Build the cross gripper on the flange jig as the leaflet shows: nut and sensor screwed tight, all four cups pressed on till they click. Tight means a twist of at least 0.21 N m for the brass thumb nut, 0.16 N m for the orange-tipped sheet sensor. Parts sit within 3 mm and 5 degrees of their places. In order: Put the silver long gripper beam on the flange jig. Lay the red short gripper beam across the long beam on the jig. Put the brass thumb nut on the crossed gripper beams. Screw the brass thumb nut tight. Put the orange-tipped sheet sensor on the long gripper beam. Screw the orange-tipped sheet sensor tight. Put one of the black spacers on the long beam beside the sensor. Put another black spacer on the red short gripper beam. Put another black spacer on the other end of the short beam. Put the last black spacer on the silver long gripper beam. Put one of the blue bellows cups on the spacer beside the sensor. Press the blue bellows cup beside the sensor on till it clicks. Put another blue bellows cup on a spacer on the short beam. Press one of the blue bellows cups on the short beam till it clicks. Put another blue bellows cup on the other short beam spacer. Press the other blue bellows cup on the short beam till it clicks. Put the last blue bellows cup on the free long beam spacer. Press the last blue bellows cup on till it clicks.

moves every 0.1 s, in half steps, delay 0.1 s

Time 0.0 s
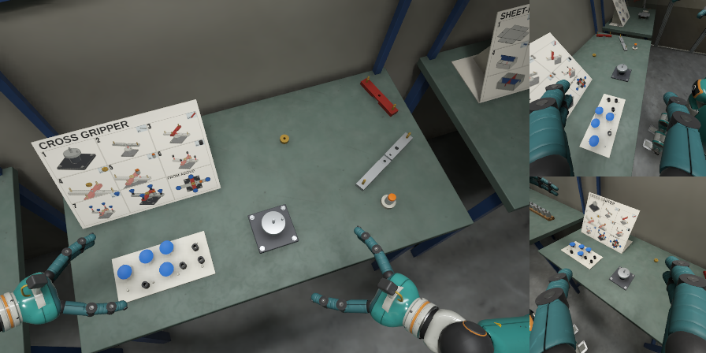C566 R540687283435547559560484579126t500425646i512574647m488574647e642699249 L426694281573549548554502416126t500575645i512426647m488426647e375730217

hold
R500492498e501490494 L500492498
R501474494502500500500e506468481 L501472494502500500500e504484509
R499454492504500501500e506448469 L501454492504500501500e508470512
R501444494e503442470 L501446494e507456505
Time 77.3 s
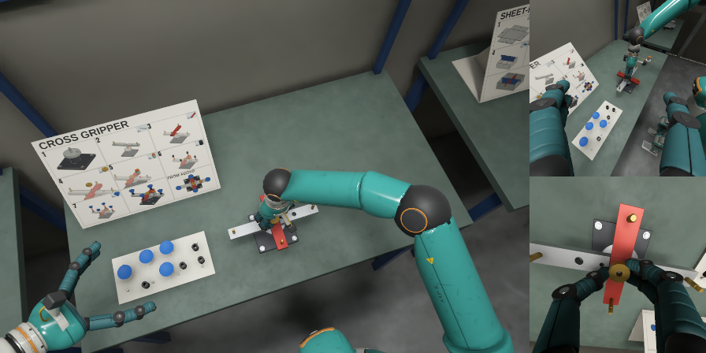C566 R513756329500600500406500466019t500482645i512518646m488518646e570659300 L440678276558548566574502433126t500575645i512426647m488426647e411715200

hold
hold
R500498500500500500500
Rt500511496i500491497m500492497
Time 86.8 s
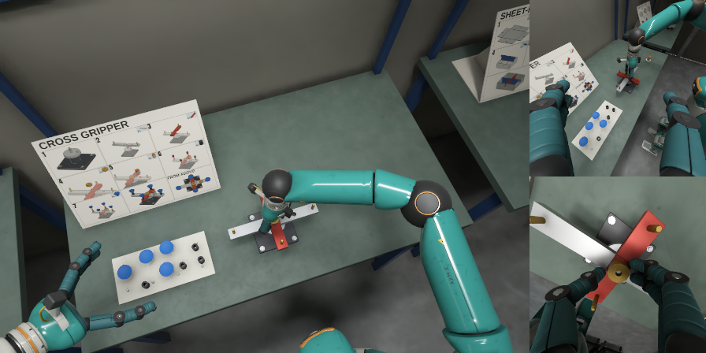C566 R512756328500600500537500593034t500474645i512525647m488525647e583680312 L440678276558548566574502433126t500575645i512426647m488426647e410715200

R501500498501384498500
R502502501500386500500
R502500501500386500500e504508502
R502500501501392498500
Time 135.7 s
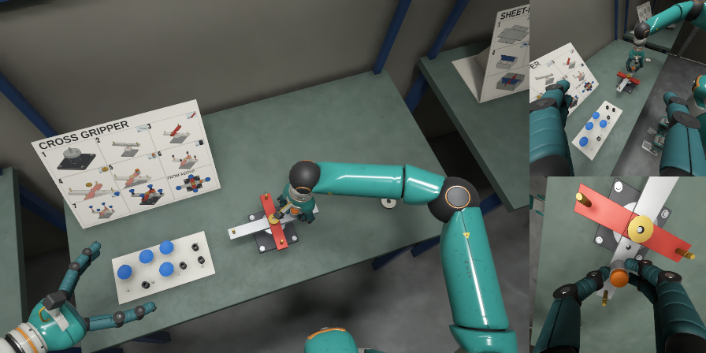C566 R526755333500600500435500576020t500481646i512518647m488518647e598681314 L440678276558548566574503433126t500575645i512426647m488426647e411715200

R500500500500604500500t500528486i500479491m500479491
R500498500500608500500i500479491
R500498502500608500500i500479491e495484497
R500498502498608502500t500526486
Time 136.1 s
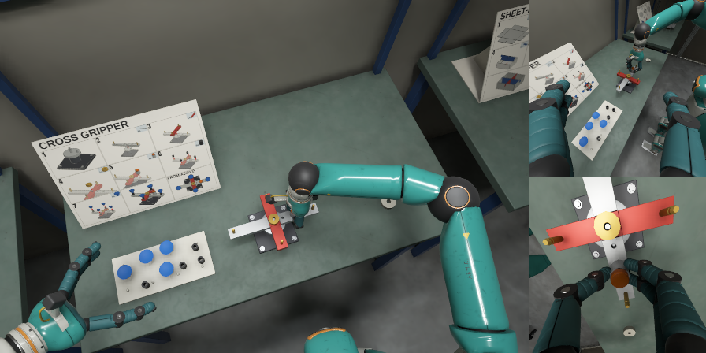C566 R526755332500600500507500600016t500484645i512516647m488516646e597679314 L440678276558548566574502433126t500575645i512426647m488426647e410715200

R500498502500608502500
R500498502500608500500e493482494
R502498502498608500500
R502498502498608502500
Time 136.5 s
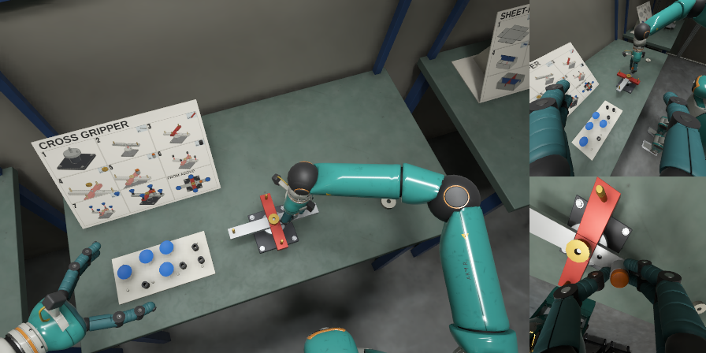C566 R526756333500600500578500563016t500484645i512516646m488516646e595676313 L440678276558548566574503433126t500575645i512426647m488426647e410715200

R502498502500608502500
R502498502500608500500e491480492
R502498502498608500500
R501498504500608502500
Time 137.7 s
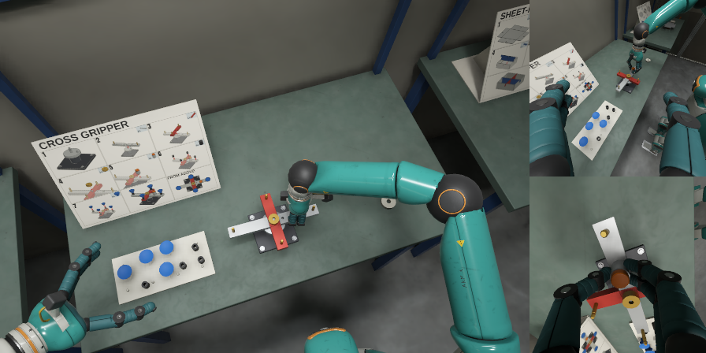C566 R527756333500600500493500400015t500484645i512516646m488518647e590666309 L440678276558548566574503433126t500575645i512426647m488426647e411715200

hold
hold
R496498501502544502500e489484492
R498498502502582502500
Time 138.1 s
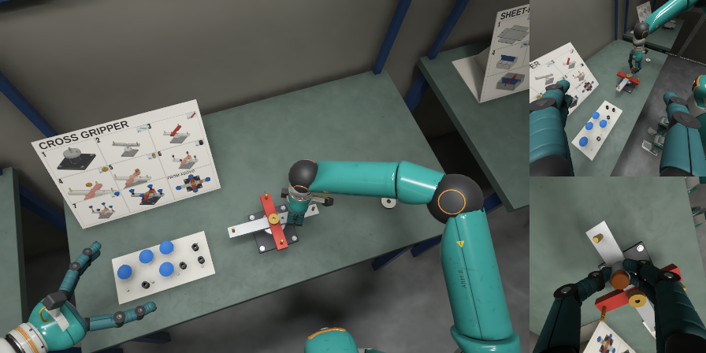C566 R527756333501600499479499402015t500485645i512514646m488519647e590664308 L440678276558548566574503433126t500575645i512426647m488426647e411715200

R493498503500580502500i500484493m500474489
R491498504500562502500
R491496506502536500500t500524488i500489495m500472488
hold
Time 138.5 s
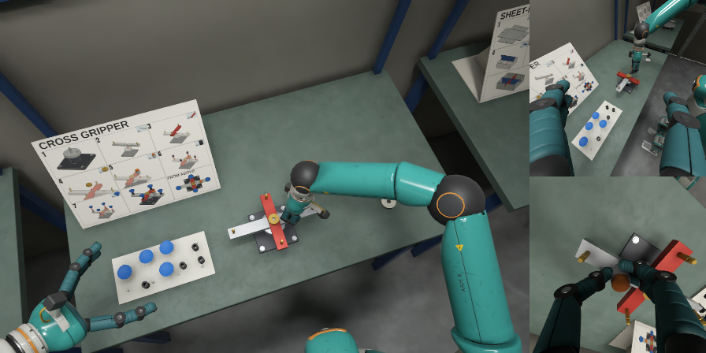C566 R528756333500600499436499424012t500485644i512509645m488520647e588662307 L441678275558548566574503433126t500575645i512426647m488426647e411715200

R491496506502504502500
hold
Rt500518492i500494497m500478492
Rt500506498i500498499m500492498
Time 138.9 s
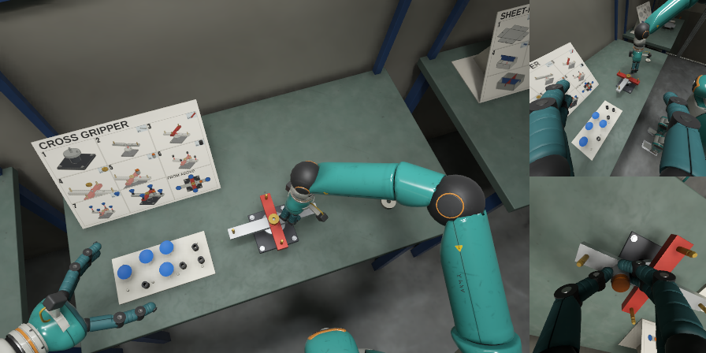C566 R528756333500600499431500427013t500485645i512508645m488521647e588661307 L441678275558548566574503433126t500575645i512426647m488426647e411715200

Rt500499500i500501500m500501500
Rt500498500i500502500m500502500
Rt500497500i500504500m500503500
Rt500496500i500505500m500503500
Rt500490500i500517501m500507499
Ri500521501
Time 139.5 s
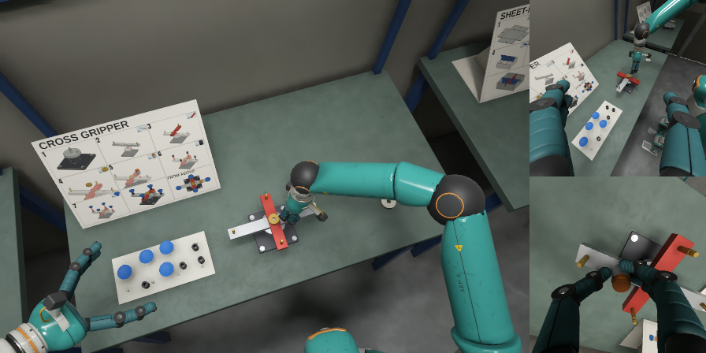C566 R528756333501600500431500428022t500480645i512512645m488525647e588661306 L441678276558548566574503433126t500575645i512426647m488426647e411715200

Ri500522501m500502499
Rt500497501i500511501m500498500
Ri500500501
Ri500496501
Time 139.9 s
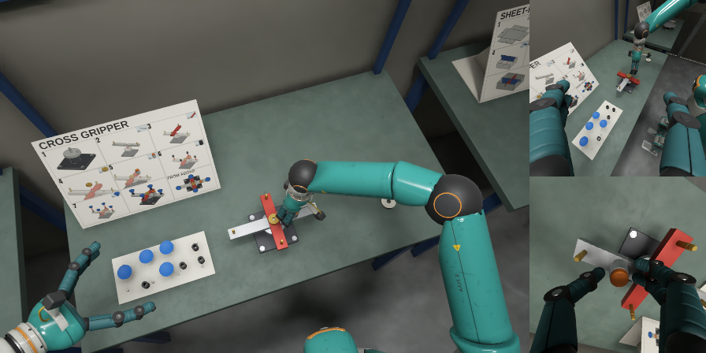C566 R527755334500600500431500428039t500473645i512531646m488527646e587661306 L440678276558548566574502433126t500575645i512426647m488426647e411715200

R500500500i500495500
hold
hold
E502500
E517500
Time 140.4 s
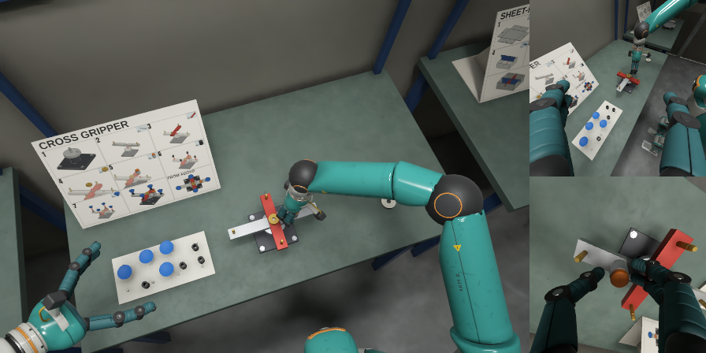C566 R527755334500600500431500428037t500473646i512526646m488526647e587661306 L440678276558548566574502433126t500575645i512426647m488426647e411715200

E540500
E560500
E560500
E541500
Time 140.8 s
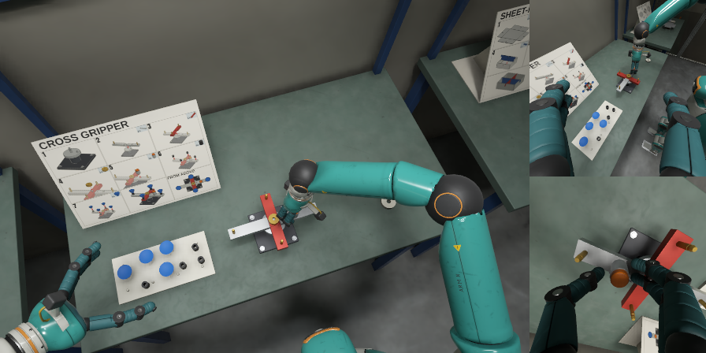C566 R527755334500600500431500428037t500473646i512526646m488526647e587661306 L440678276558548566574502433126t500575645i512426647m488426647e411715200

hold
hold
hold
hold
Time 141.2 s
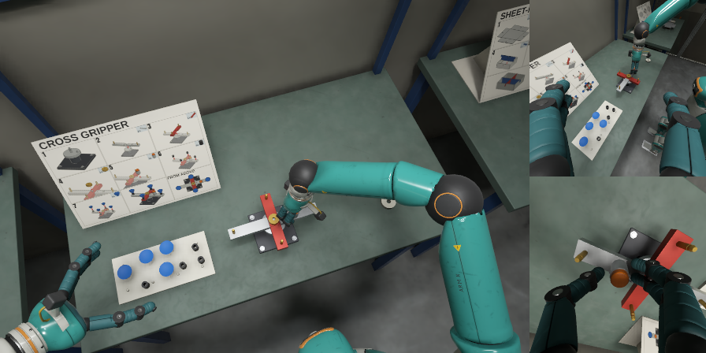C566 R527755334500600500431500428037t500473646i512526646m488526647e587661306 L440678276558548566574503433126t500575645i512426647m488426647e411715200

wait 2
R500476500 L496522503496492503500t500495500i500505500m500505500
R503452499500498500500 L492546507493482505500t500488500i500512500m500512500
R512442499503490499500 L488568510491474509500t500488500i500512500m500512500
R521448502505480498500 L485586512488468510500t500490500i500511500m500511500
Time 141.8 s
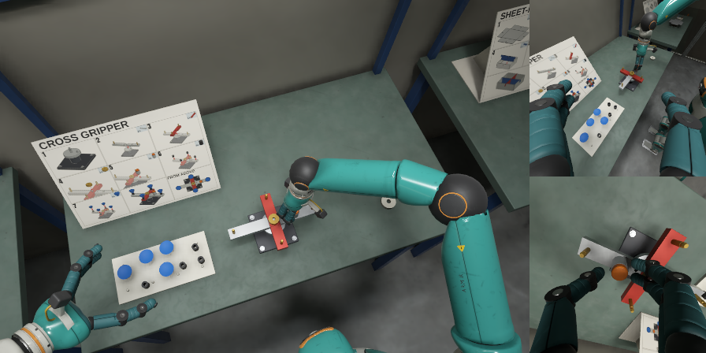C566 R527750334500600500431500427037t500473646i512526646m488526647e589659306 L439683277552551568579502438122t500570646i512431647m488431647e411717198

R532464503511460497500 L483594516486466510500t500493500i500511500m500511500
R538480504514442494500 L483596516486464510500t500494500i500511500m500511500
R543490504516436495500 L485598517485462512500t500495500i500511500m500511500
R545494505516436495500 L482596518485462512500t500494500i500511500m500511500
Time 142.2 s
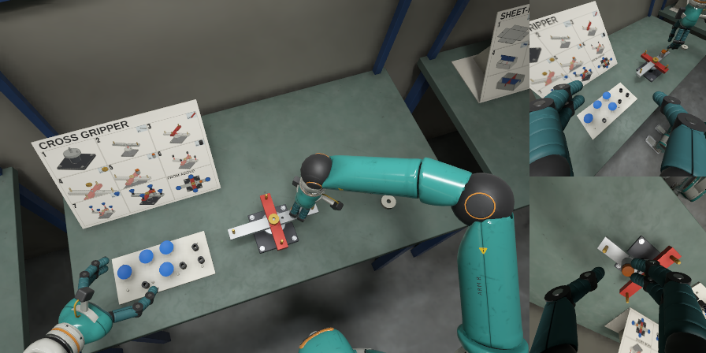C566 R535742335501600509461509408037t500473646i512526646m488526647e599652303 L434706281526563574593504463094t500558646i512447647m488447647e414726187

R549496505518436496500 L471596525486464510500t500493500i500511500m500511500e507518486
R549498505518436496500e560486489 L460598533486464510500t500492500i500511500m500511500e505516498
R551498506517436493500 L462598534485464512500t500491500i500512500m500512500e501508507
R551496506517436493500 L470596532486462513500t500491500i500512500m500512500e501506516
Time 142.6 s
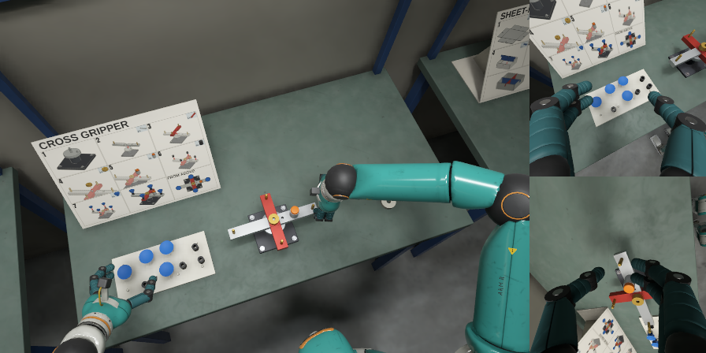C566 R545741336496598521510522403037t500473646i512526646m488526647e613650301 L427728287500572570599509490073t500550646i512459647m488459647e415729186

R551498506516436495500 L480598526486462513500t500491500i500512500m500512500e503514524
R551494506516436495500 L490596520486464513500t500492500i500512500m500512500e506522532
R551498506520438488500 L501596503485464512500t500489500i500506500m500506500e511530531
R549498505524440481500 L509586491487466511500t500488500i500505500m500505500e515534528
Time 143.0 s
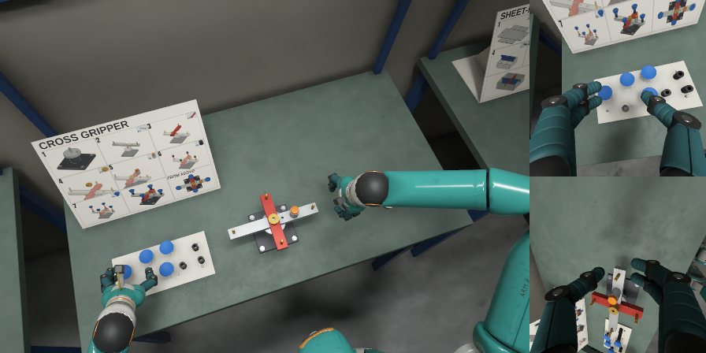C566 R556740337487595529555531422037t500473646i512526646m488526647e628651298 L423750292475578558597519516050t500540646i512473647m488473647e416734192

R547494504525442479500 L505564494491474509500t500488500e514528525
R550500504524444476500e553516485 L497548501493482505500t500497499i500504499m500504499e510524523
R548494507526444475500e559524481 L495522504t500490496i500510497m500510497
R549498505526442475500 L499510502497498501500t500496499i500502499m500502499
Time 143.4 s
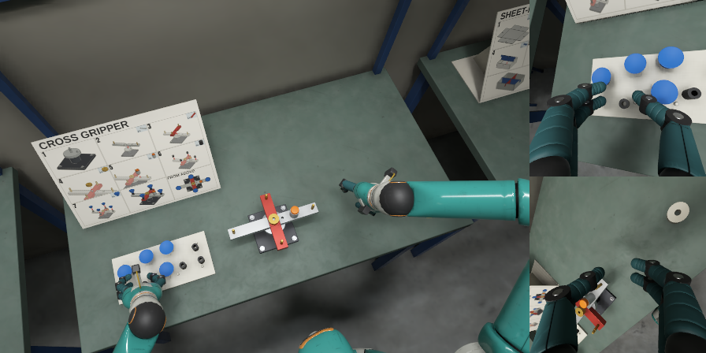C566 R565739339487591540584532456037t500473646i512526646m488526647e637652294 L423762291462579548592525531035t500529646i512476647m488476647e418739196

R549496505525442477500e567530472 Lt500489498i500506499m500506499
R552500504524444476500e569534468 Lt500501502i500495502m500495502
R551498506526444475500e568536461 Lt500501501
R548496507525444477500e566536456 Li500495501m500495501
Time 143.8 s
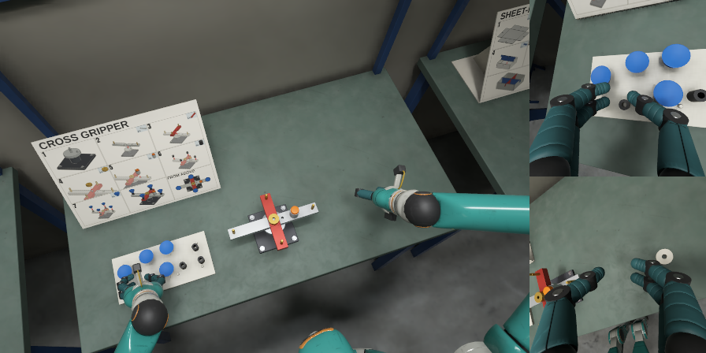C566 R576739340482585550598519502037t500473646i512526646m488526647e652659288 L423763291461579547591526531022t500521644i512481646m488481646e419739197

R545502505520450479500e559536456 L500504500
R536496505517460484500
R520500501510478489500
hold
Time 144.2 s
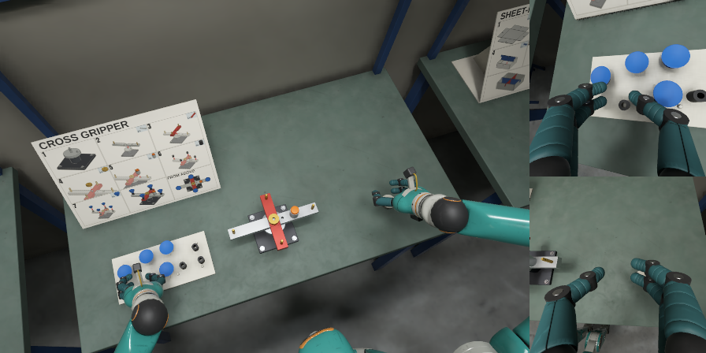C566 R585738341474579555592502540037t500473646i512526646m488526647e664666279 L423764291462579547591526531030t500524645i512477647m488477647e419739197

hold
L508508493t500497500i500504500m500504500
L515516488500498500500t500496500i500505500m500505500
L512524490i500505500m500505500
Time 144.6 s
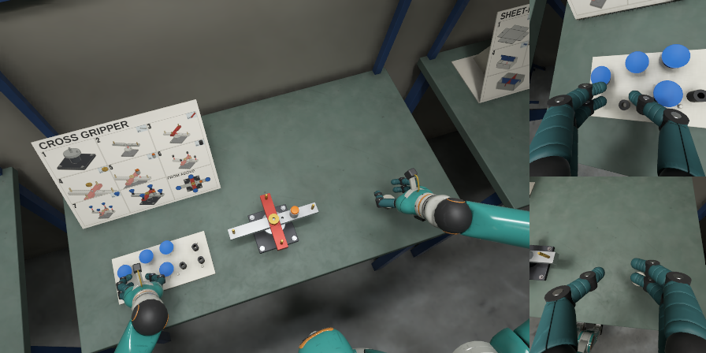C566 R586738342474579556590499543037t500473646i512526646m488526647e665666278 L423764290461579547591526531030t500524645i512477647m488477647e419740196

L504528497t500496500i500505500m500505500
L500522500t500496500i500505500m500505500
L500512500t500496500i500505500m500505500
L500504500t500496500i500505500m500505500
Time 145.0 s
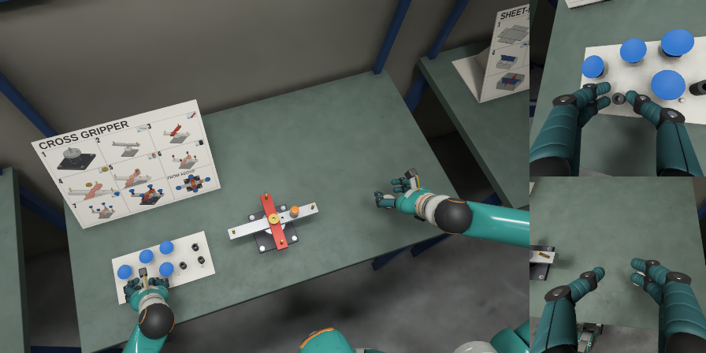C566 R586738341474579555590500543037t500473646i512526646m488526647e665666278 L425769289461579547591526532017t500518645i512484647m488484647e420742195

L500502500t500496500i500505500m500505500
Lt500496500i500505500m500505500
L500502500t500501500i500505500m500500499
Li500505500m500500499
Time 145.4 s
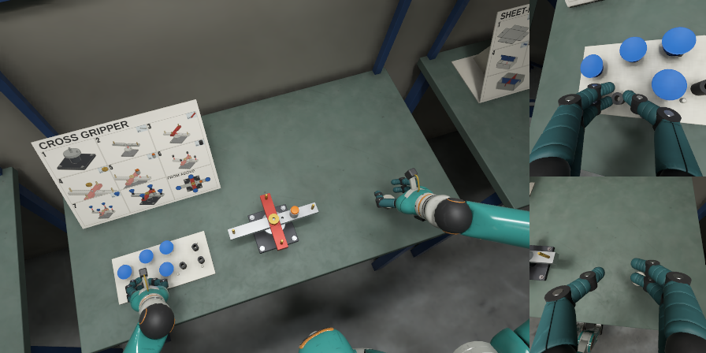C566 R586738341474579556590500543037t500473646i512526646m488526647e665666278 L425770289461579547591526532010t500515646i512489647m488487648e420742194

Li500505500
L500496500t500498499i500501499m500503499
L500476500t500495499i500502499m500505499
L502454505500502500500m500504499
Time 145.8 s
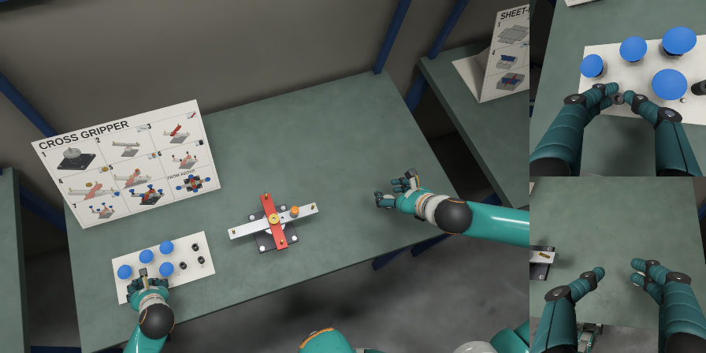C566 R586738341474579555590500543037t500473646i512526646m488526647e665666278 L425770289461579547591526532009t500516645i512494647m488486647e420742194

L514448525500506500500
L532450546500512500500m500505498
L559460556500518500500
L581470556500522500500i500501499m500506498e505486577
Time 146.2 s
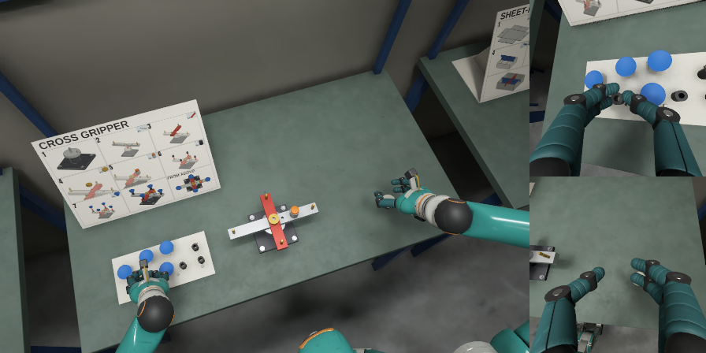C566 R586738341474579556590499543037t500473646i512526646m488526647e665666278 L428759294463579549593526528007t500514645i512494646m488486647e418738203

L594476554500524500500e508482579
L597476548500526500500t500496498e508474579
L600478541499526497500t500495498e515480575
L601476535501524498500i500501500m500506498e520478574
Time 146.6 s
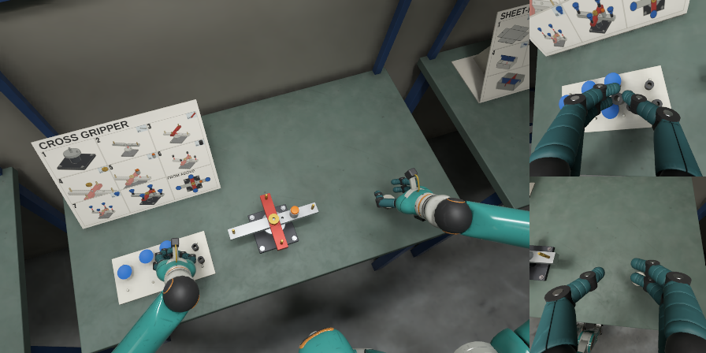C566 R586738341474579555590500543037t500473646i512526646m488526647e665666278 L448753306472579554596526511006t500514645i512495645m488487647e420734220

L602474529501524498500m500507498e521474572
L601476523500526500500e527480568
L598480520500526500500e527474566
L597480521501524498500t500495498e530474563
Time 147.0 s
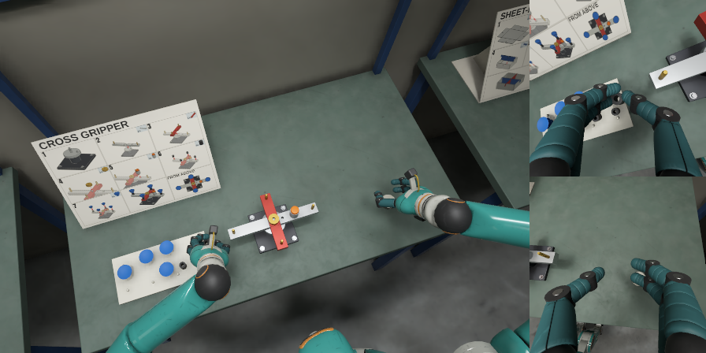C566 R586738341474579555590500543037t500473646i512526646m488526647e665666278 L471748313483579558596526492005t500514645i512496645m488486647e425730237

R500500500 L596486528499524497500t500494498m500508497e542490562
L596488537498526499500i500501499
L596494541500526500500
L595494543501524498500m500509497
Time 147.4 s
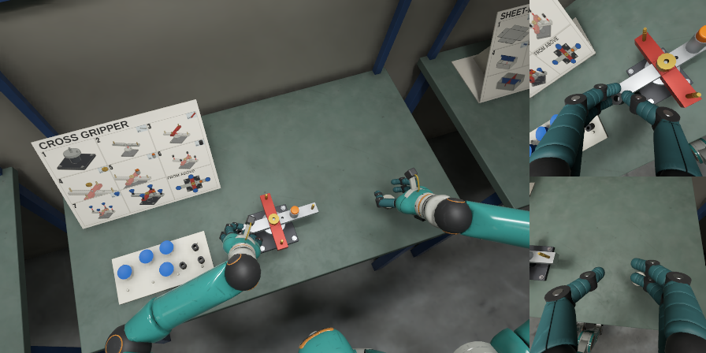C566 R586738341474579555590499543037t500473646i512526646m488526647e665666278 L495745320496580560592526472005t500513645i512497645m488486647e438726254

L595490543501524498500t500494498i500501500
L595488543501526498500e564492551
L595490543500526500500e566492546
L596494541500524500500m500510496
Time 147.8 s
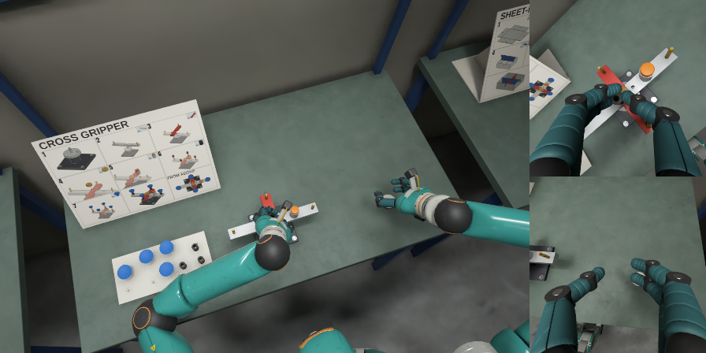C566 R586738342474579555590499543037t500473646i512526646m488526647e665666278 L517743329507580560586526455004t500513645i512498644m488486647e452724266

L594496540501524498500
L586502538501522498500
L560512527503516499500
L535522516503510499500
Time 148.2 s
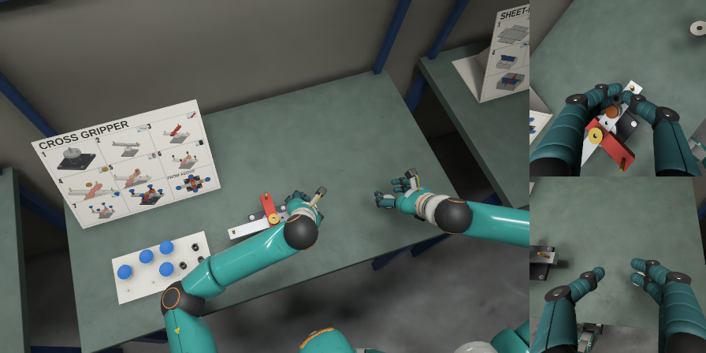C566 R586738342474579555590500543037t500473646i512526646m488526647e665666278 L537742338517580558577526441004t500513645i512498644m488486647e464721272

L512518506
L502506501
hold
hold
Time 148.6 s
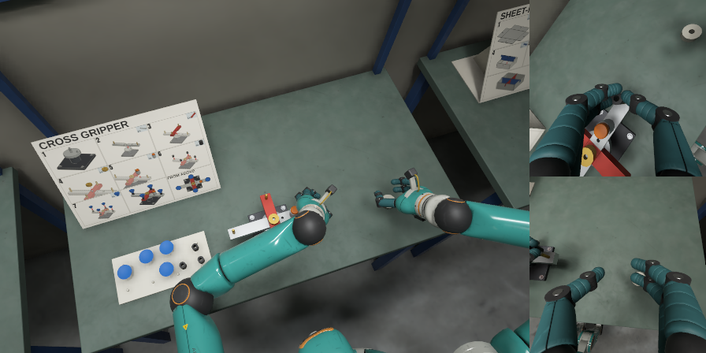C566 R586738342474579555590500543037t500473646i512526646m488526647e665666278 L540745339519579558575526439004t500513645i512498644m488486647e465722272

hold
hold
hold
L502496496503500508500
L505494491504500513500
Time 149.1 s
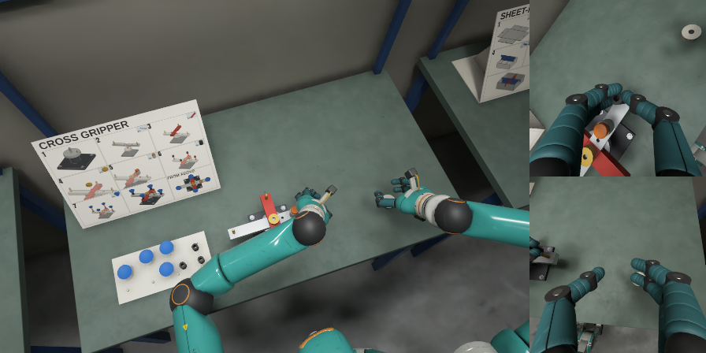C566 R586738342474579555590500543037t500473646i512526646m488526647e665666278 L539745339518579558575527440004t500513645i512498644m488486647e465722272

L504498493503500511500
L501504498
L500510500
L500512500
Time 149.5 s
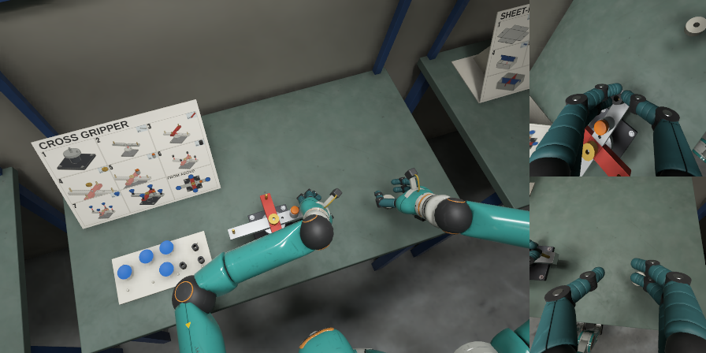C566 R586738341474579555590500543037t500473646i512526646m488526647e665666278 L540745338514579560573533440004t500513645i512498644m488486647e467720273

L500508500
hold
hold
L500512500
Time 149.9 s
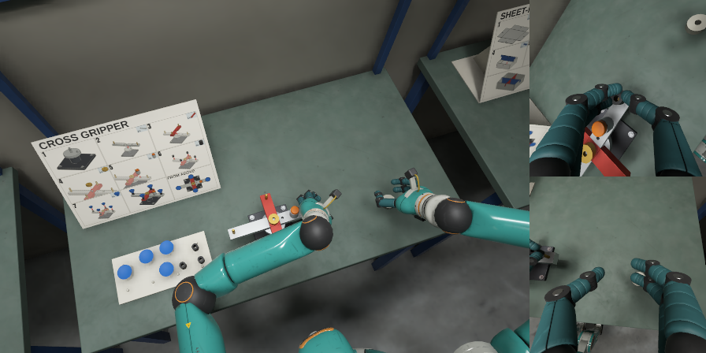C566 R586738342474579555590500543037t500473646i512526646m488526647e665666278 L540747338514579560573533440004t500513645i512498644m488486647e467721273

L500524500e501520494
L500528500
L500522500
L498514499
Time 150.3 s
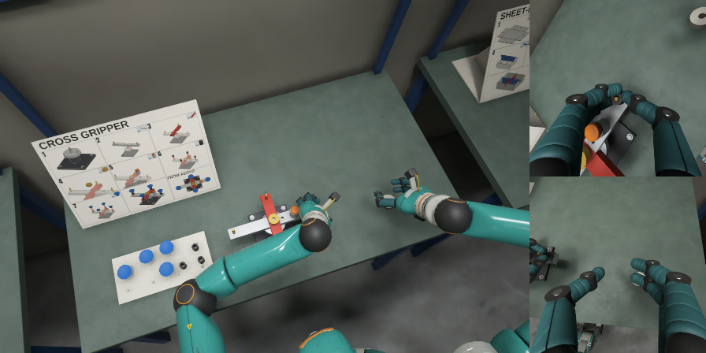C566 R586738342474579555590500543037t500473646i512526646m488526647e665666278 L540751338514579560573532440004t500513645i512498644m488486647e467724272

hold
L500500500
hold
Lt500495499m500508497
Lt500498500m500503499
Lt500501500i500499500m500499500
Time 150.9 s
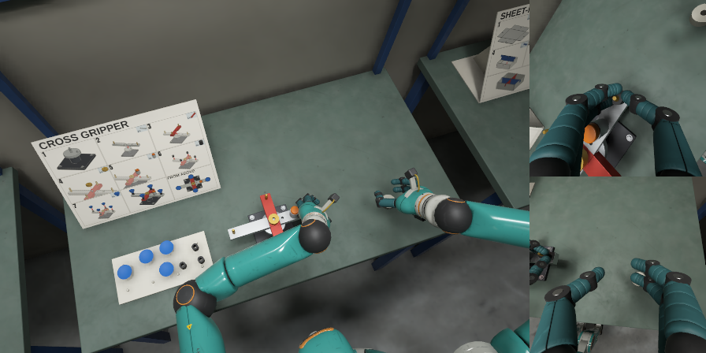C566 R586738342474579555590500543037t500473646i512526646m488526647e665666278 L540752338514579560573533440004t500513645i512498644m488486647e467725272

L500502500t500502500i500497500m500498500
Lt500504499i500496500m500497499
Lt500505500i500495501m500496500
Lt500508500i500486502m500494500
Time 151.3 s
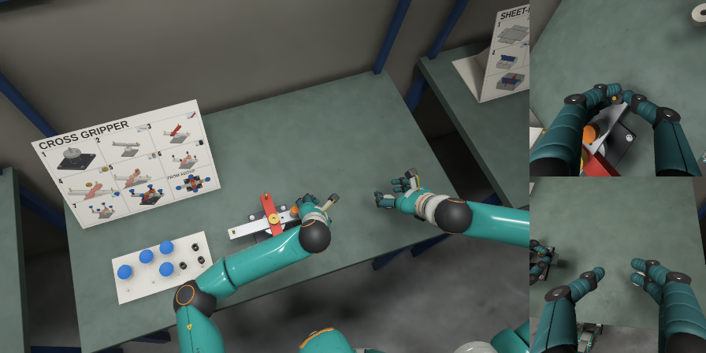C566 R586738342474579555590500543037t500473646i512526646m488526647e665666278 L540753338514579560573533440009t500516645i512495644m488484647e467725272

Lt500504501i500486502m500496500
Lt500502500
Li500494501
Li500497500
